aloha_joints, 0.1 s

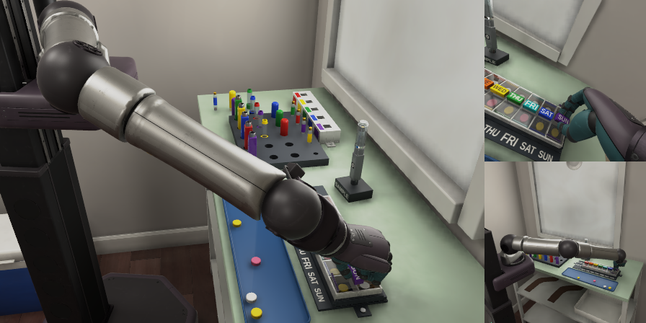R joints 64 88 59 49 -21 45 -56, 638 -345 54, 6 23 -97, 97 21 11, 13, tips 15 34 124, 23 61 126, 6 61 125, -10 42 57, -22 41 52. Torso joints 800. Base. Camera 494 -868 571, -7 86 -51, 100 8 -1
[1.121, 1.535, 1.033, 0.848, -0.364, 0.787, -0.981, 0.13, 0.015, 0.034, 0.124, 0.023, 0.061, 0.126, 0.006, 0.061, 0.125, -0.010, 0.042, 0.057, -0.022, 0.041, 0.052, 0.800, 0.000, 0.000, 0.000]

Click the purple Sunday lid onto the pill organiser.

[1.082, 1.519, 0.989, 0.815, -0.379, 0.820, -0.932, 0.00, 0.014, 0.040, 0.123, 0.023, 0.059, 0.124, 0.006, 0.059, 0.124, -0.010, 0.042, 0.057, -0.021, 0.041, 0.052, 0.800, 0.000, 0.000, 0.000]
